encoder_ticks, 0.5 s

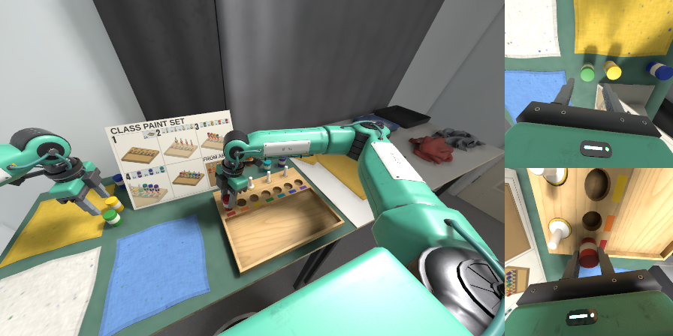R joints 85 40 -88 115 -86 78 146, 495 -94 66, -7 23 -97, -95 -31 -1, 34. L joints 96 50 -94 99 -87 89 129, 604 275 111, 1 -1 -100, 99 -17 1, 56. Torso joints 573. Base. Camera 133 -32 532, 69 -29 -66, -39 -92 0
3021,2508,1045,3356,1065,2940,3704,34,3138,2616,982,3180,1064,3064,3521,56,573,0,0,2048

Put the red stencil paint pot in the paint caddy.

3008,2508,1037,3354,1051,2930,3701,32,3138,2617,982,3180,1064,3064,3521,56,573,0,0,2048
